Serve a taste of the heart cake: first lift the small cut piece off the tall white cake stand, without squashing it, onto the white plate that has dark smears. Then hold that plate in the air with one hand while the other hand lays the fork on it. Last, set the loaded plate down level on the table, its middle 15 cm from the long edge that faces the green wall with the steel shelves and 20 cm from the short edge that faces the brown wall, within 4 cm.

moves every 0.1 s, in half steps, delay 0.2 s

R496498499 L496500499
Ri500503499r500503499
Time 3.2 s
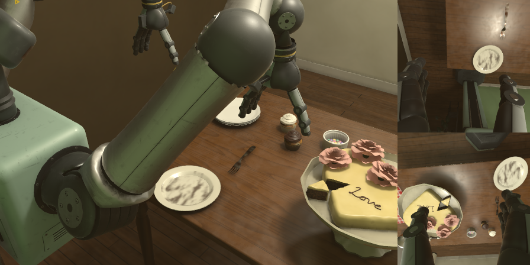C534 R533621442500600500424500565126t500425645i523574647m500574647r477574647e503550373 L458624542499600500576500435126t500576645i523426647m500426647r477426647e393555501

Ri500511495r500511495
R498498499i500517491r500517491 L497498498
Ri500521487r500521487
Ri500516489r500516489
Ri500511492r500511492
Ri500507495r500507495
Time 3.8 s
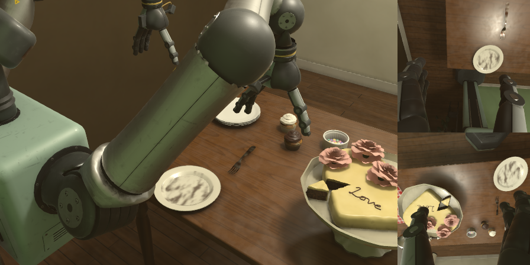C534 R533621442500600500424500565126t500424645i523595635m500574647r477595635e503550373 L458624542499600500576500435126t500576645i523426647m500426647r477426647e393555501

hold
Ri500502498r500502498
R498500499502496497500t500504500i500501499m500496500r500501499
R502504497503492492500t500507500m500493500
R508506493504486488500t500510500m500490500e492494481
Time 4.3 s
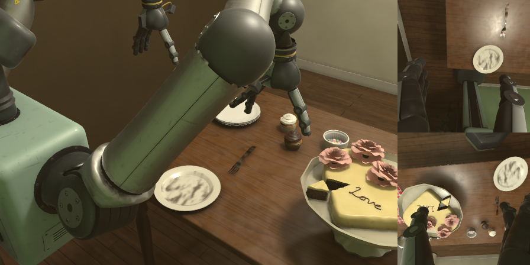C534 R534621442501600501423500564126t500425645i523600631m500573647r477600631e503550372 L458624542499600500576500435126t500576645i523426647m500426647r477426647e393555501

R510508493508480483500t500511500m500490500e491494468
R512510491510476480500t500509500m500490500e501506458
R514514491511474478500t500508499m500490499e508516453
R517514490511474478500t500506499m500489499
R517514490511474478500t500506500m500489500
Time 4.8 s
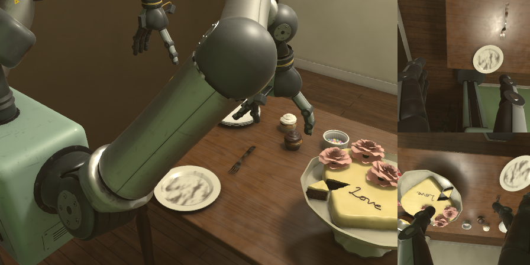C534 R538624440516598510413509548100t500439645i523601631m500557647r477601631e503551362 L458624542499600500576500435126t500576645i523426647m500426647r477426647e393555501

R516514489511472478500t500507500m500489500
R516514489511474478500t500508500m500489500
R517514490512474477500t500509500m500489500
R517514490512472477500t500509500m500489500
R517514488510472477500t500509500m500488500
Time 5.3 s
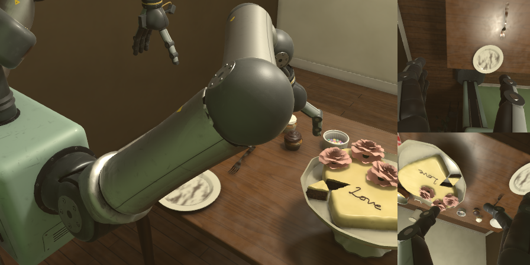C534 R544629438531591526407524527074t500449645i523601631m500540646r477601631e506559347 L458624542499600500576500435126t500576645i523426647m500426647r477426647e394555501

R516514489510474477500t500509500m500495500
R517514490512474477500t500509500m500495500
R517514490512474477500t500509500m500496500
R518514489510474477500t500510500
R518514489510472477500t500503500m500499500e526618452
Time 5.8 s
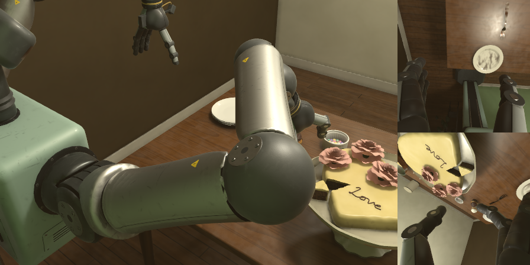C534 R549633436540580545410542506051t500461645i523601631m500530647r477601631e510576331 L458624542499600500576500435126t500576645i523426647m500426647r477426647e394555501

R517514490511474478500t500507498i500500499m500488497r500500499e529644465
R516512492509478482500t500502499i500502498m500499500r500502498e530660483
R513510492508480483500t500505500i500502498r500502498e527670511
R513514492509478482500t500506499i500502498m500496499r500502498e512676524
R515514494510476477500t500500501i500503497m500503501r500503497e489652514
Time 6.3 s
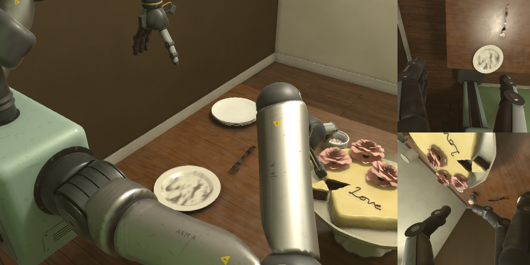C534 R555637434541567562419558490039t500468644i523600632m500525646r477600632e518617324 L458624542499600500576501435126t500576645i523426647m500426647r477426647e394555501

R518518489510476477500t500500501m500502500e472608501
R520516487510474477500t500500501i500503498m500505501r500503498e462582487
R518514489508474476500e461554478 L496498499
R519514492505476474500i500504496r500504496e466536479
R516514499499476472500i500502498r500502498
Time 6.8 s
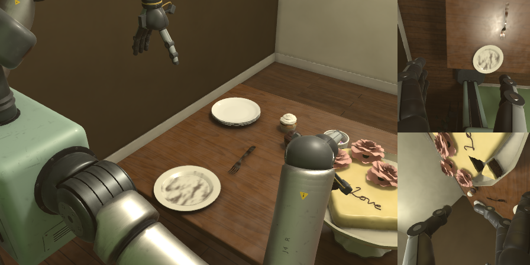C534 R560642432536553577437575478039t500470645i523600631m500527646r477600631e511647324 L458624542499600500576500435126t500576645i523426647m500426647r477426647e394555501

R511512506491480473500
R506510509483486472500
R500508513478492473500
R496506515474496475500
R495504516472498474500
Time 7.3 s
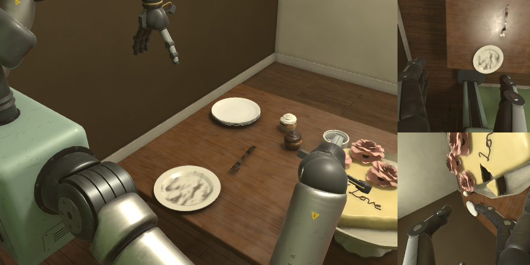C534 R564646434537552577463584461039t500470645i523602629m500527646r477602629e510646322 L458624542499600500576501435126t500576645i523426647m500426647r477426647e394555501

R492504517472500477500
R492504517472500477500
R494504518471500475500
R494504518471500475500
R494504515472500477500
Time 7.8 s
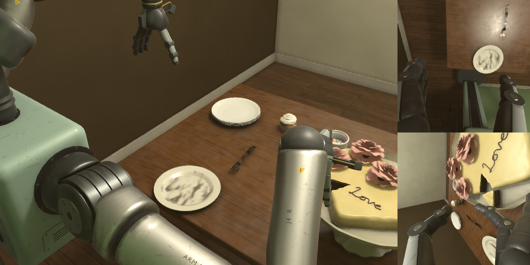C534 R564648438549561562483577439039t500470645i523602629m500527646r477602629e517622323 L458624542499600500576501435126t500576645i523426647m500426647r477426647e394555501

R492506517471498478500
R494508515470498480500
R494510515468498483500e507388583
R495510514466496489500
R496514512464496495500
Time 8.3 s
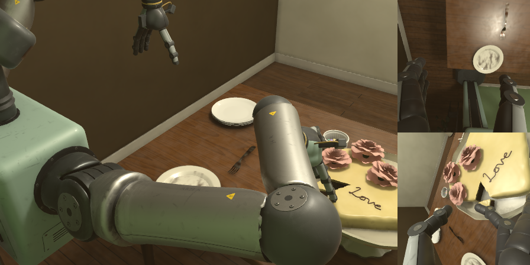C534 R563650442562565545497558419039t500470645i523602629m500527646r477602629e519585338 L458624542499600500576501435126t500576645i523426647m500426647r477426647e394555501

R498514506466498502500
R498514503466498509500
R500516500465496513500
R500516500466496515500
R501516498468498516500e505494569
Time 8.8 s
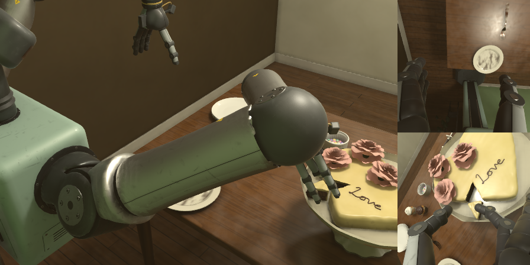C534 R563655444558578523499528404039t500470645i523602629m500528646r477602629e518568360 L458624543499600500576501435126t500576645i523426647m500426647r477426647e394555501

R500518500468498516500e511508568
R501518498468498516500e505502574
R501516498472498514500e497496573
R498510499477500510500e497498560
R497506500485500506500
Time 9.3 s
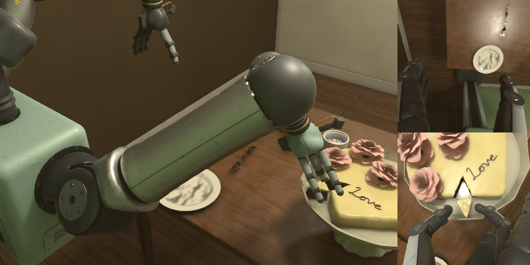C534 R564661443545589498499498400039t500470645i523602629m500528646r477602629e518567378 L458624543499600500576501435126t500576645i523426647m500426647r477426647e393555501

R497502500493500502500
hold
hold
R498496499
hold
R496496499
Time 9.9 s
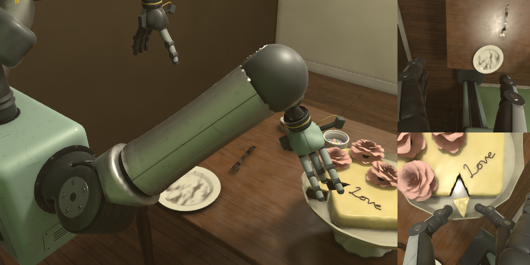C534 R564662443542590492499491400039t500470645i523602629m500528646r477602629e518567383 L458624542499600500576500435126t500576645i523426647m500426647r477426647e393555501

R496494499
hold
hold
hold
R497512500
R499528502500502500500
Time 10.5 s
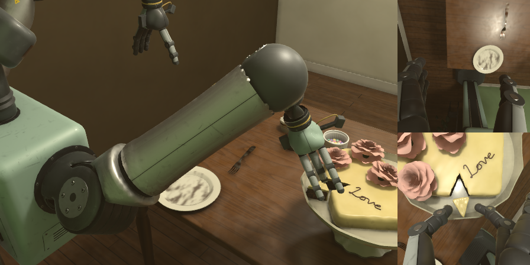C534 R564661443542590492499491400039t500470645i523602629m500528646r477602629e518567383 L458624542499600500576500435126t500576645i523426647m500426647r477426647e393555501

R500540500
R500542500500502500500
R500536500
R497528500
R496524499
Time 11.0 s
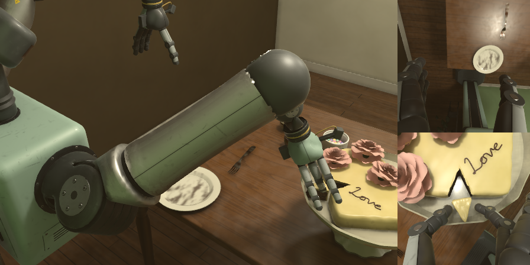C534 R565671443542590491498491400039t500470645i523602629m500528646r477602629e520571387 L458624543499600500576501435126t500576645i523426647m500426647r477426647e393555501

R497522498
hold
R497502498
hold
hold
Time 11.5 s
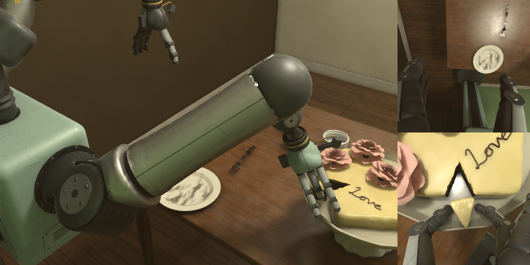C534 R565676443542590491498491400039t500470645i523602629m500528646r477602629e521573388 L458624543499600500576500435126t500576645i523426647m500426647r477426647e393555501

Rt500503500m500499500
R497498500t500506500m500495500
hold
Rt500506500m500495500
Rt500505500m500495500
Rt500502500i500499501m500498500
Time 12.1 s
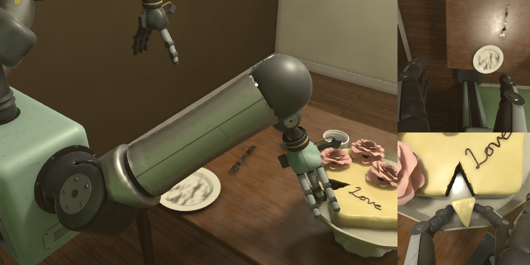C534 R565676443542590491498491400029t500476645i523602629m500523646r477602629e521573388 L458624543499600500576500435126t500576645i523426647m500426647r477426647e393555501

Rt500502499i500498502m500498499r500498502
Rt500502499
Ri500498502m500498500r500497502
Rr500498501
Ri500499500r500499501
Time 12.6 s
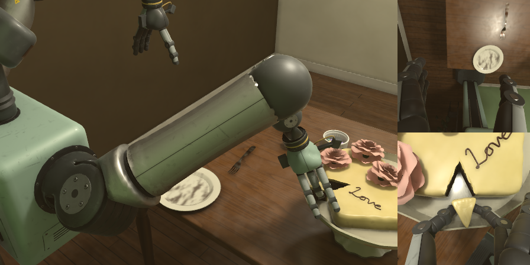C534 R565676443542590491498491400024t500478645i523600631m500521646r477599632e521573388 L458624543499600500576500435126t500576645i523426647m500426647r477426647e393555501

R498494499
R498484499i500501499
R497470500
R497462500r500500499
R497458500r500501499
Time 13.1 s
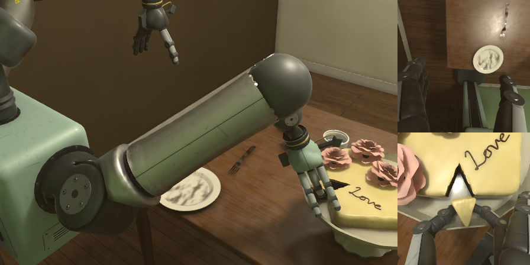C534 R565673443542590491498491400024t500479645i523597634m500520647r477599632e520571387 L458624543499600500576500435126t500576645i523426647m500426647r477426647e393555501

R496462499r500499500
R497466500e496494499
R498480499r500499501
hold
hold
